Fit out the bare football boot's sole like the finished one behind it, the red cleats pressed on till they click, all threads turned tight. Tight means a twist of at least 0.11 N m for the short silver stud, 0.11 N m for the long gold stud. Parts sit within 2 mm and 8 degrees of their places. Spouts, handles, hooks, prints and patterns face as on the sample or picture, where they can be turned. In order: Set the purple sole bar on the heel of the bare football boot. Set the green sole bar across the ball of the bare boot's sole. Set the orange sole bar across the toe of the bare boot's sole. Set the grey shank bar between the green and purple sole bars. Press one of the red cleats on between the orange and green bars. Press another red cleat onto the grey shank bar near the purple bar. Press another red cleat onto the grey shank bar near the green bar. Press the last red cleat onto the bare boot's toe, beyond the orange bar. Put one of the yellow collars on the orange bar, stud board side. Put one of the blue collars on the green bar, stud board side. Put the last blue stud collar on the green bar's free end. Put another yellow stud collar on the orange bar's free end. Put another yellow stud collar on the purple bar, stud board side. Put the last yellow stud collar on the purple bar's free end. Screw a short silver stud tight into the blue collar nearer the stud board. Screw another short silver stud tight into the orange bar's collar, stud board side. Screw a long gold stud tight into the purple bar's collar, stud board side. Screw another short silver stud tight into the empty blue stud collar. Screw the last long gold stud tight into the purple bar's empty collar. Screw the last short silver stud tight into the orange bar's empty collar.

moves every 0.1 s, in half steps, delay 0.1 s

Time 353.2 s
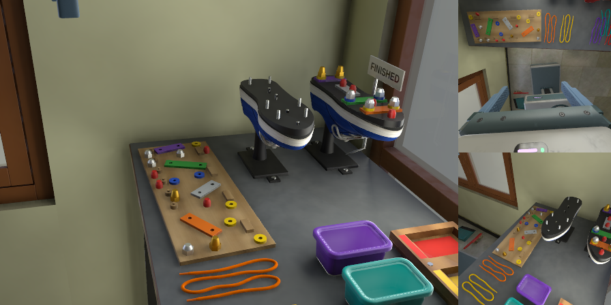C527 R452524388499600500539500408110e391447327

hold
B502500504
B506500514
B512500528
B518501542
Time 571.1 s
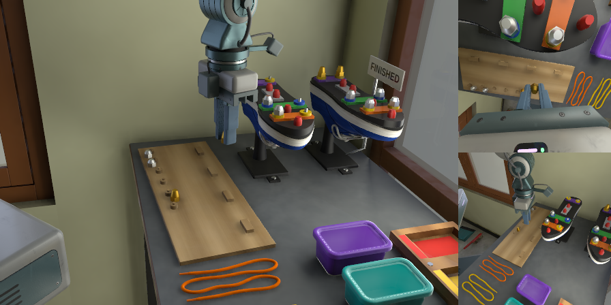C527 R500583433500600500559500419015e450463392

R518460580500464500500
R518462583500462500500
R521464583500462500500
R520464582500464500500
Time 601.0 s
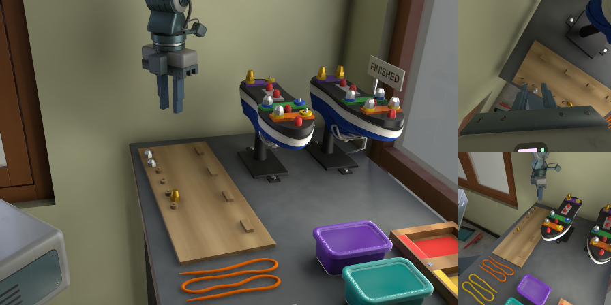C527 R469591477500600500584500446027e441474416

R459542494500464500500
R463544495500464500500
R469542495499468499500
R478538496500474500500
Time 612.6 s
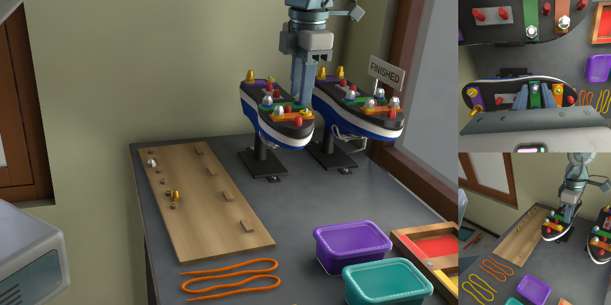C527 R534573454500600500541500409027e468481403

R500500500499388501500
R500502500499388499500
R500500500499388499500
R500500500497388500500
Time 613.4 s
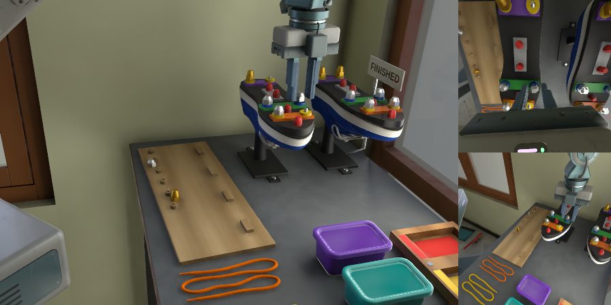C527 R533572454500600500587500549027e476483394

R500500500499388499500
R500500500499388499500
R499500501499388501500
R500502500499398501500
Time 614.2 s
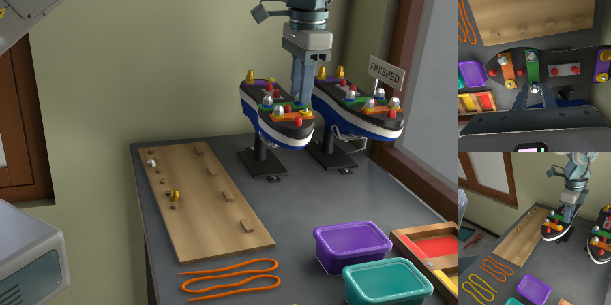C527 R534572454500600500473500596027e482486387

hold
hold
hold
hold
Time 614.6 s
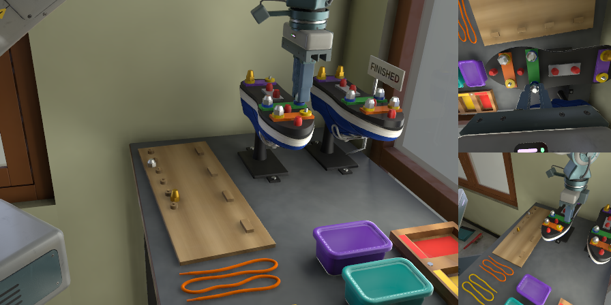C527 R534572454500600500473500596015e482486387

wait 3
R499500499
hold
hold
R497500500500534500500
R497500500500570500500
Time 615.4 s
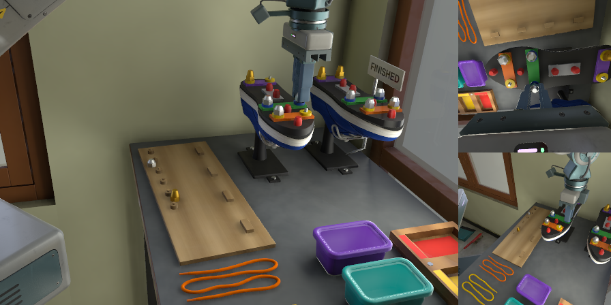C527 R534572454500600500473500596015e482486387

R497500500501594499500
R497500500503606500500
R497500500503612500500
R497500500501612501500
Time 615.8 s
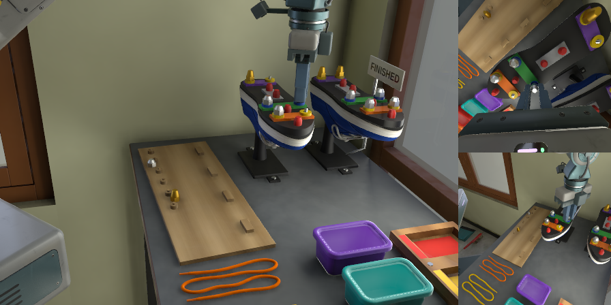C527 R534573454500600500535500594015e479484391

R499500501501612501500
R499500501503612500500
R499500501503612500500
R499500501501612499500
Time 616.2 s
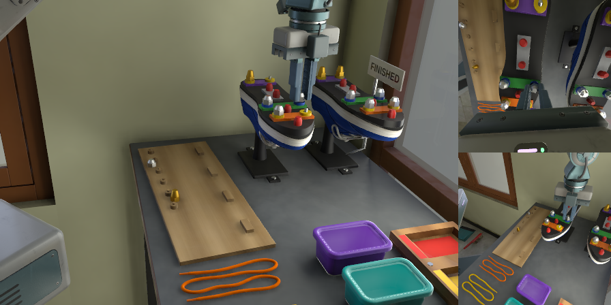C527 R534573453500600500593500537015e475482395

R499500501500612500500e486498518
R500500503503612500500
R500498503503612500500
R500498503503612500500
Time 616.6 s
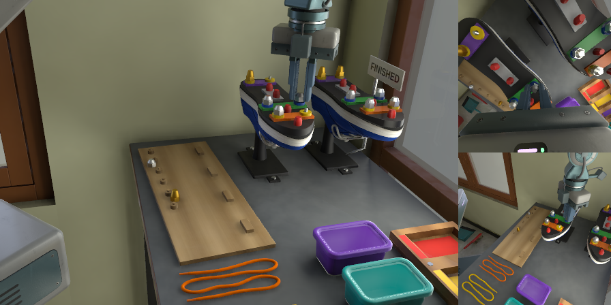C527 R533573453500600500590500456015e471482399

R501498501503612500500
R501498501503612500500
R501498501501612499500
R501498501501612499500
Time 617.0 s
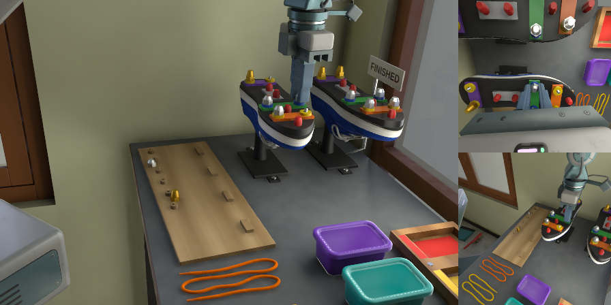C527 R533573454500600500528500404015e467481404

R501498501501612499500
R501498501501612499500
R500498500503612500500
R500498500503612497500
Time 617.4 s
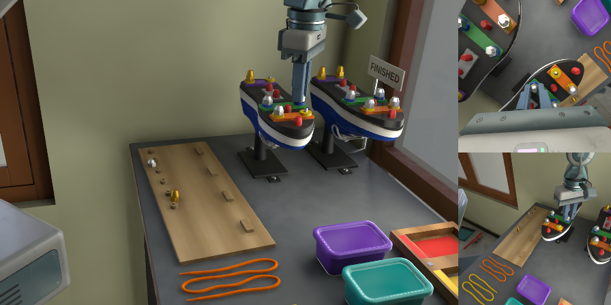C527 R533573454500600500448500415015e464482409

R500498500501612499500
R500498500501612499500
R499498499501606499500
R499498499501592499500
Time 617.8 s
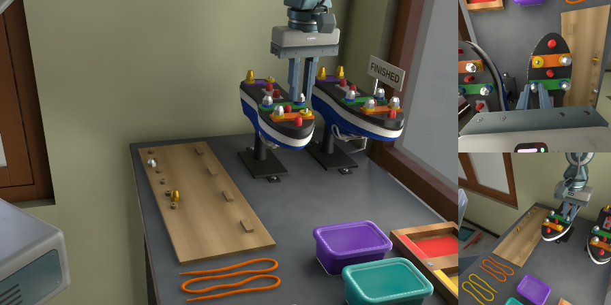C527 R533573454501600500402500482015e460484414

R499498499501556499500
R499498499500520500500
hold
hold
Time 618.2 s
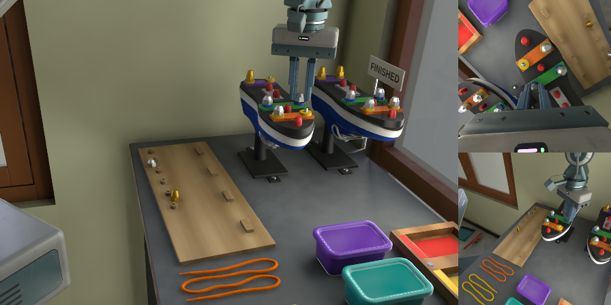C527 R534573454501600500403501526015e458485417

R499498499500472500512
R499498499500442500500
R499500499500416500500
R500502500497398500500
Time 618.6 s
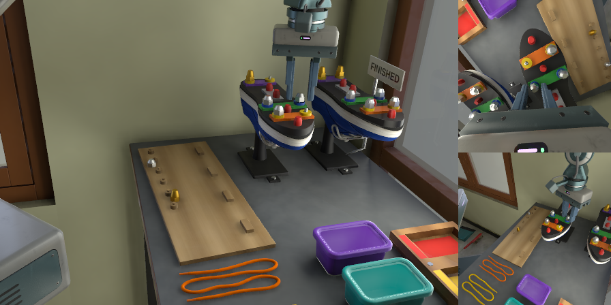C527 R533573454501600500400501505027e459484415

R501500499497390500500
R500498500500388500500
R500500500500388500500
R500500500497388500500
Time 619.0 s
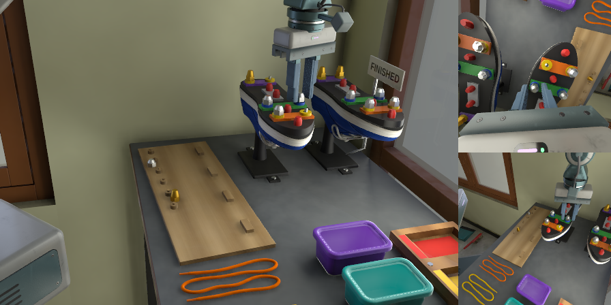C527 R533573454501600501426501433027e462482411

R500500500497388500500
R500500500499388499500
R499500499500388500500
R500500500499388501500
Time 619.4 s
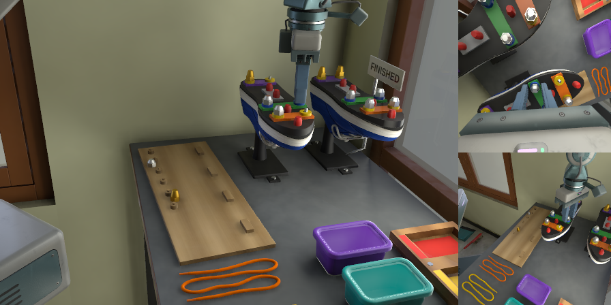C527 R533573454501600500500500400027e466481406

R500500500497388500500
R500500500499388499500
R500500500500388500500
R501500499497388500500
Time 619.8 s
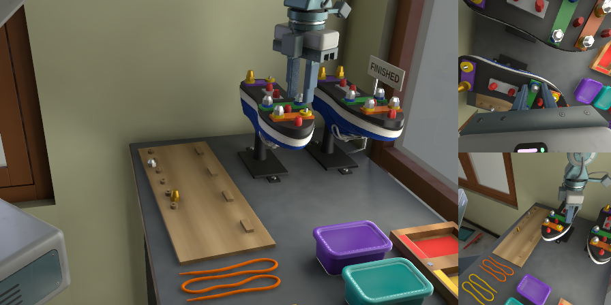C527 R533573454500600500574500433027e470481401

R501500499497390500500
R499500501499390501500
R499500499499388501500
R500502500499388499500
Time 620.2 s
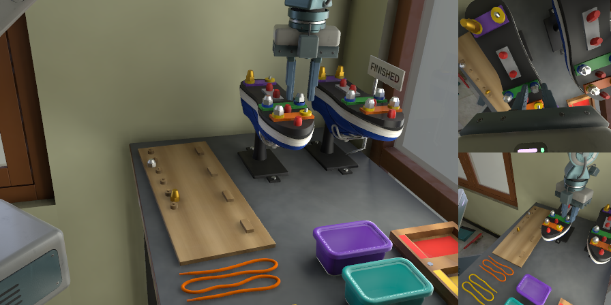C527 R533573454500600500600500509027e474482396

R500500500499388499500
R500500500499388499500
R500500500499388501500
R500500500499388501500
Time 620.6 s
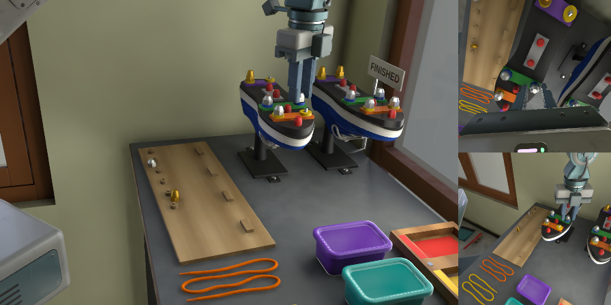C527 R533573454500600500560500580027e478483392

R500500500499390501500
R500500500499398499500
R500500500499436499500
R500500500500476500500
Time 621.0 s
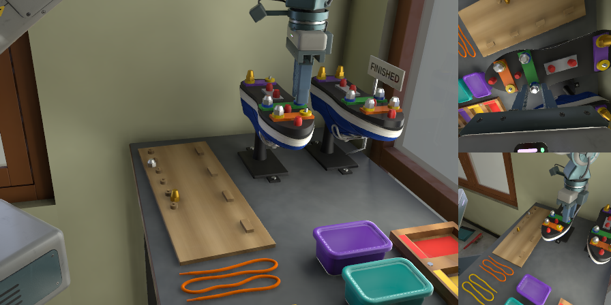C527 R533573454500600499484501599027e481485388

hold
R500500500500500500473
hold
hold
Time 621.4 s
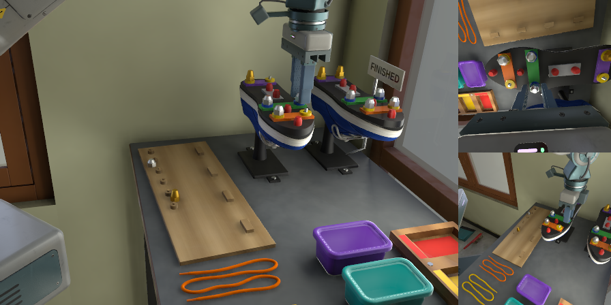C527 R534573454500600500473501596027e482486388

hold
hold
hold
R500500500500534500500
R500500500501570501500
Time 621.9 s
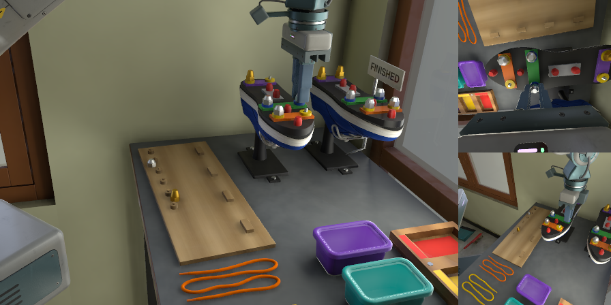C527 R533573454501600500476501597015e482486388

R500500500503592500500
R500500500501604499500
R500500500501610499500
R500500500503612500500e486494515
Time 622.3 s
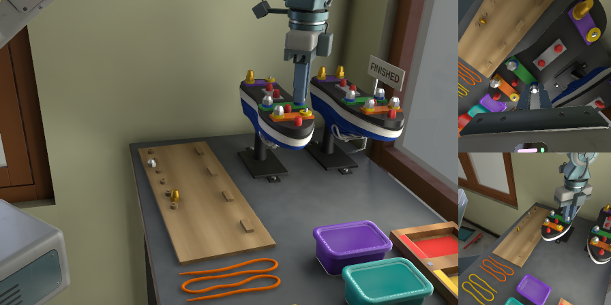C527 R533573454500600500545500589015e479484391

R500500500503612500500
R499500501503612500500
R499500501500612500500
R499498501500612500500
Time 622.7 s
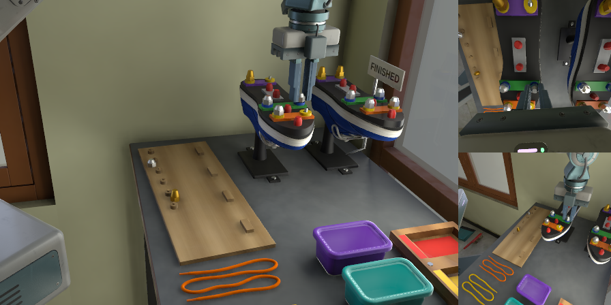C527 R533573454500600500596500527015e475483395

R500498500503612500500
R500498500503612500500
R500498500503612500500
R500498500501612499500
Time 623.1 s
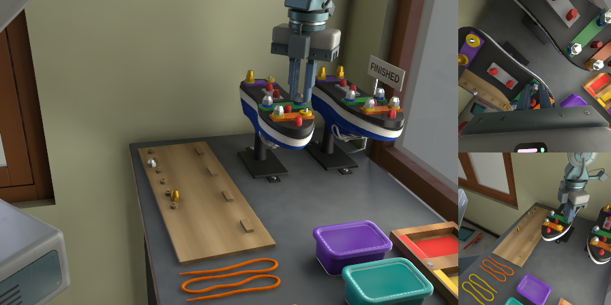C527 R533573454500600500585500447015e471482399

R500498500501612499500
R500498500503612500500
R500498500503612500500
R500498500503612500500
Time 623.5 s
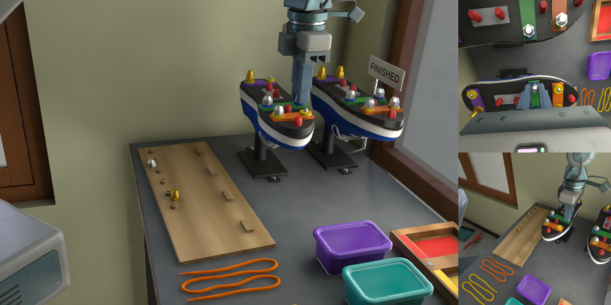C527 R533573454500600500517500401015e467482404

R500498500503612500500
R500498500503612500500
R500498500503612500500
R500498500503612500500
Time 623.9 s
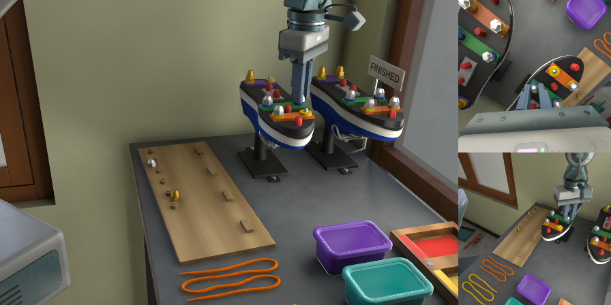C527 R533573454500600500439500421015e463482409

R500498500501612499500
R500498500501610499500
R500498500501604499500
R500498500501590499500
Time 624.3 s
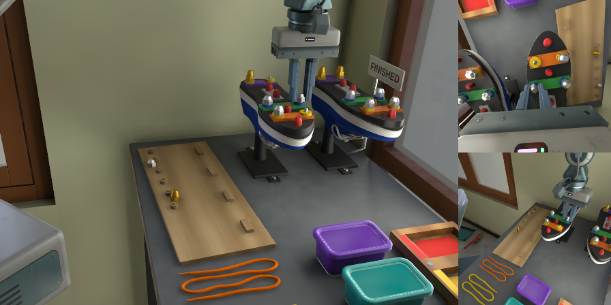C527 R534573454501600500400501491015e460484414

R500498500501554499500
R500498500501520499500
hold
hold
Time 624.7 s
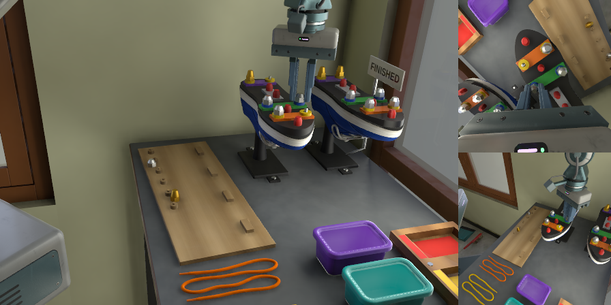C527 R534573454501600500403501525015e458486417

R500498500500472500512
R500498500500442500500
R499500499500416500500
R499502499499398499500
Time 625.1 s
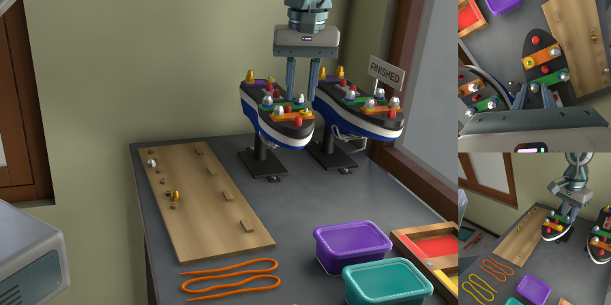C527 R534573454501600500400501497027e459485416

R500500500499390499500
R500500500497388500500
R500500500497388500500
R500500500499388501500
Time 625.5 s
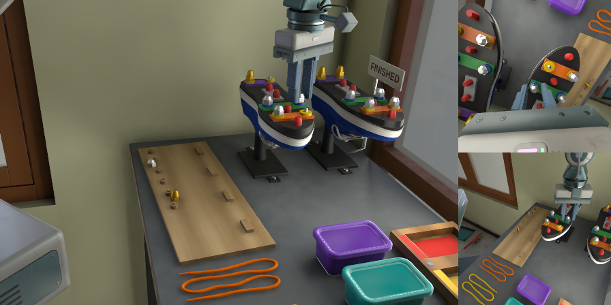C527 R533573454501600500434501425027e462483411

R500500500499388501500
R500500500500388500500
R500500500499388499500
R500498500499388499500
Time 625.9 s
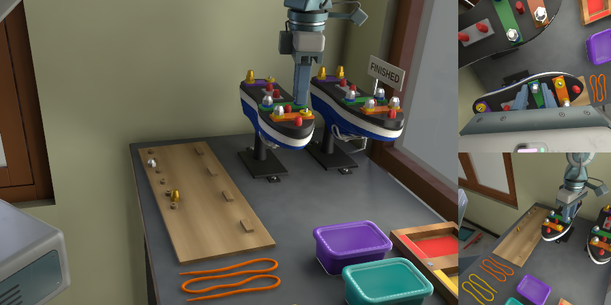C527 R533573454500600501511501401027e466482406

R500500500497388500500
R500500500499390501500
R500500500499390501500
R500500497499388499500
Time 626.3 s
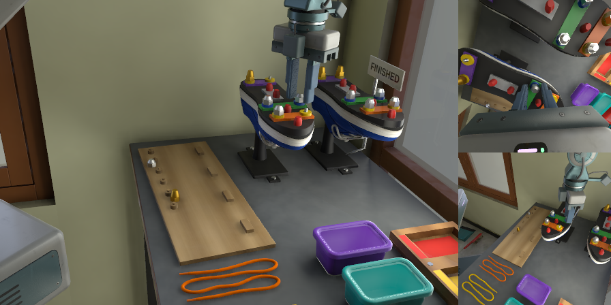C527 R533573454500600500581500441027e470482401

R499500499499388499500
R500500500497388500500
R500500500499388501500
R500502500499388501500
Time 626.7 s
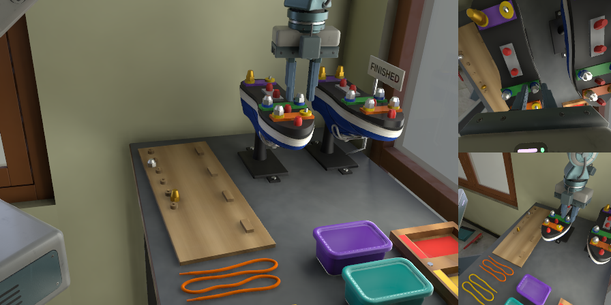C527 R533573454500600500598500520027e474482397

R500500500499388499500
R500500500499388499500
R500500500499388501500
R501500499499388501500e525512474
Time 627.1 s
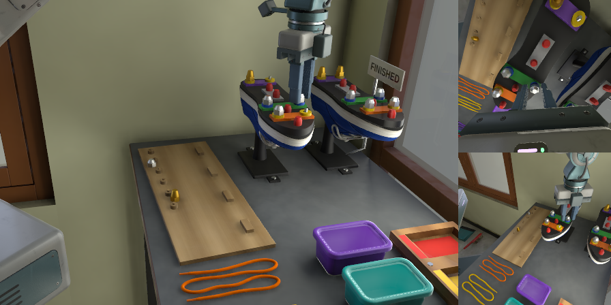C527 R533573454500600500551500586027e477483392

R500500500499390499500
R500500500499398499500
R500500500500436500500
R500500500500476500500
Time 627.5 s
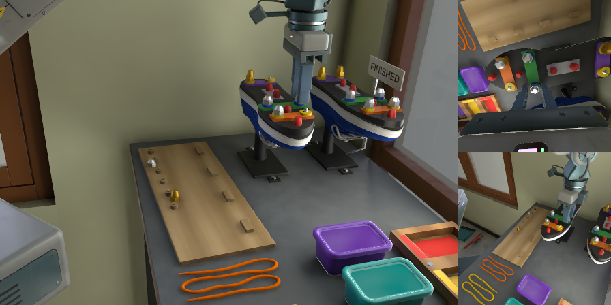C527 R533573454501600500477501597027e482486388

hold
R499500501500500500473
hold
hold
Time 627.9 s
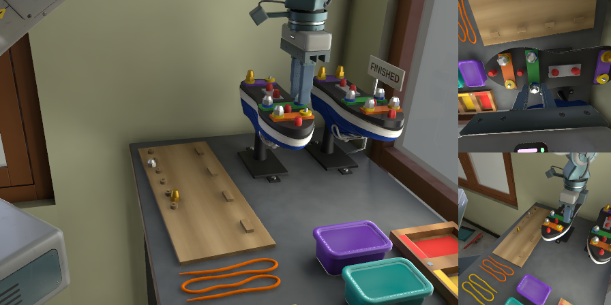C527 R533573454501600500472501596016e482486387

hold
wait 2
R500500500500534500500
R500500500501570501500
R500500500501592501500
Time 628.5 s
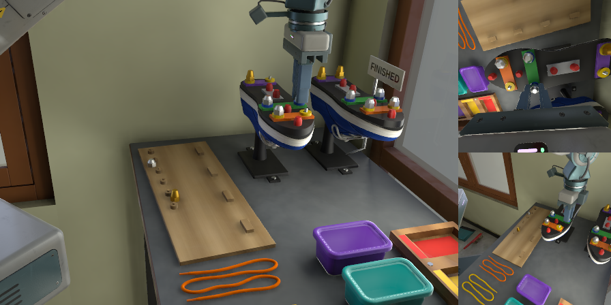C527 R533573454500600500489500599015e482486387

R500500500501604499500
R500500500501612499500
R500500500503612500500
R500500500503612500500
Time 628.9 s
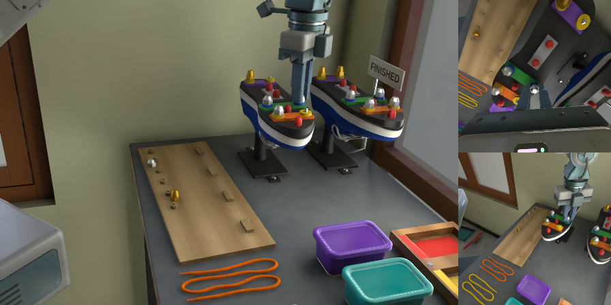C527 R533573454500600500562500578015e478484392

R500500500501612501500
R500500500500612500500
R500500500501612499500
R500500500503612500500
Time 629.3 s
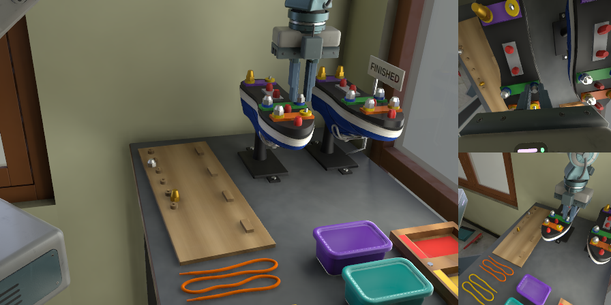C527 R533573454500600500600500507015e474482396

R500500500503612500500
R500500500500612500500
R500500500500612500500
R500500500503612500500
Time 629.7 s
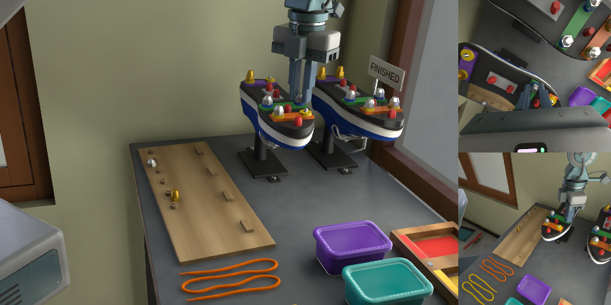C527 R533573454500600500572500430015e470482401

R500500500503612500500
R500500500503612500500
R500500500503608500500
R499500501501594499500
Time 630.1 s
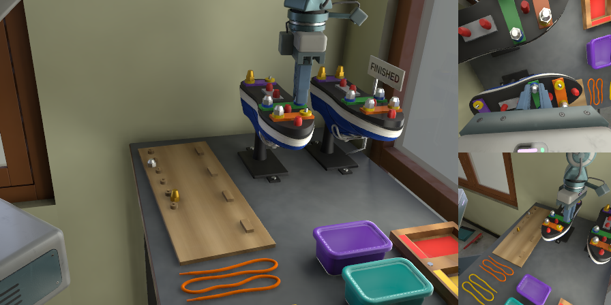C527 R533573454500600500497500400015e466482406

R499500501500578500500
R500498500501566501500
R500498500503558500500
R500498500501554499500
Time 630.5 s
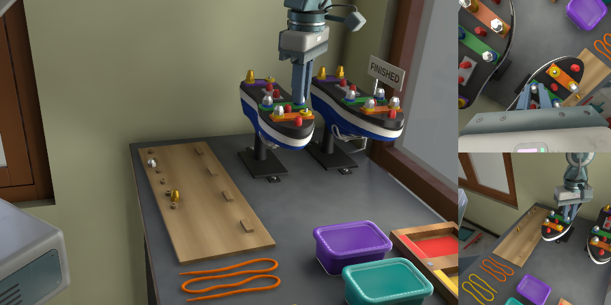C527 R533573454500600500444500417015e463483410

R500498500501554499500
R500498500501554499500
R500498500501550499500
R500500500500500500500
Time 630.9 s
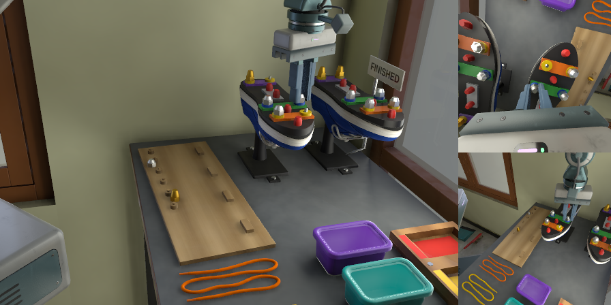C527 R534573454501600500416501445015e462483412

hold
hold
hold
hold
R500500500500498500512
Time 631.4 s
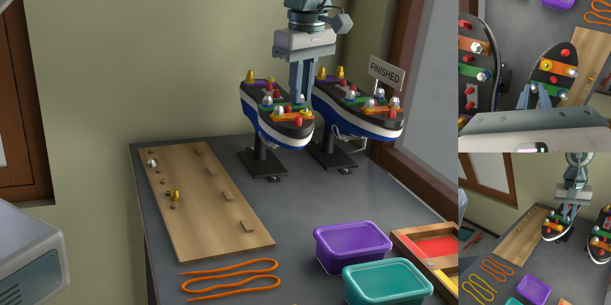C527 R533573454501600500419500442015e462483412

hold
hold
R500500500500478500500
R500500500500446500500
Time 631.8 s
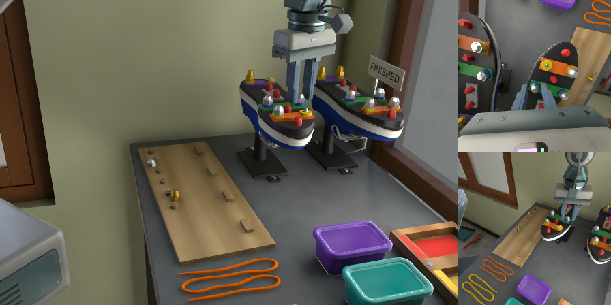C527 R533573454500600500419500441027e462483412

R501498499499418499500
R499500499499400499500
R499500499499400501500
R500500500499408501500
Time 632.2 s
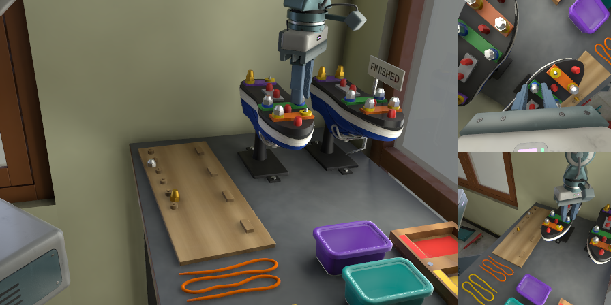C527 R533573454501600500462501408027e464482409

R501500501499436499500
R500500500500472500500
R500498500500494500500
hold
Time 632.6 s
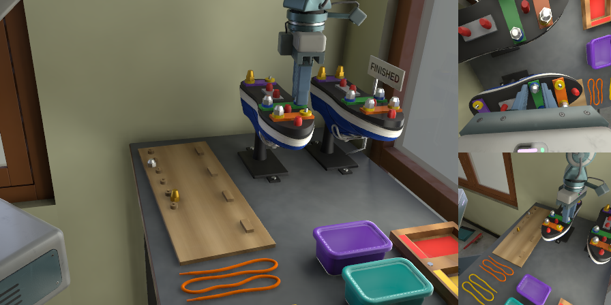C527 R533573454501600500508500400027e466482406

hold
R500494500
R500484500
R496470498500496500500
